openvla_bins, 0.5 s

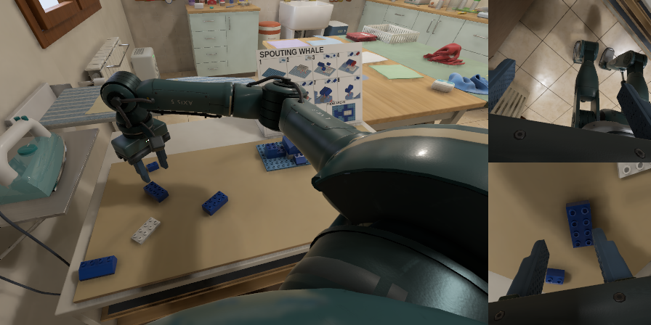R -226 20 552, 0 73 68, -53 58 -62, 47. L -391 196 56, 0 74 68, 71 -48 52, 110. Base. Head -45 43. Camera 1307, 0 -74 -68

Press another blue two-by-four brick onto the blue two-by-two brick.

117 142 135 128 136 134 110 128 128 128 128 128 128 255 128 128 128 128 128
